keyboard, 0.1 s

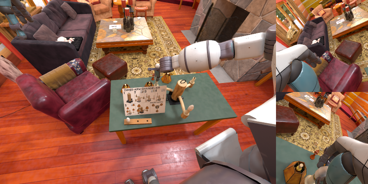R 158 653 626, 1 100 -2, 7 2 100, 22, tips 21 36 153, 34 78 154, 9 79 154. L -411 175 426, 0 100 0, 41 0 -91, 119, tips 22 14 152, 30 -130 154, 6 -130 154. Base. Camera 1511, 0 81 59, 100 0 0

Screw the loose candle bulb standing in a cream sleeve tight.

R> e12 x15 thumb 0 1 1
